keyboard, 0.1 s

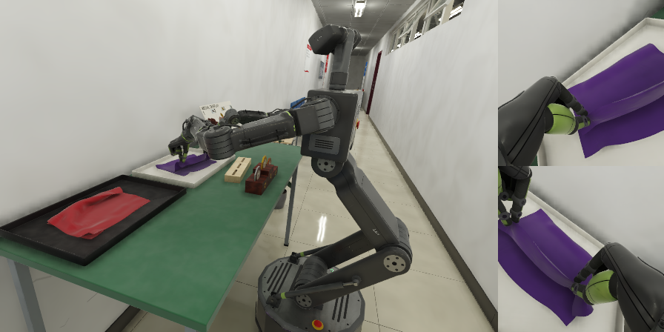R -199 389 1303, -13 99 -11, -97 -10 22, 0, tips 16 38 124, 16 52 126, 6 45 63, -10 43 56, -22 42 51. L -287 390 1154, -1 99 17, 87 9 -48, 0, tips 15 -39 126, 16 -53 126, 6 -45 63, -10 -43 56, -22 -42 51. Base. Camera 1235, 2 33 94, 100 -6 0

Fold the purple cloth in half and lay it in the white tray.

R> a5 r6 w3 j1 L> a5 r6 w3 i1 j1
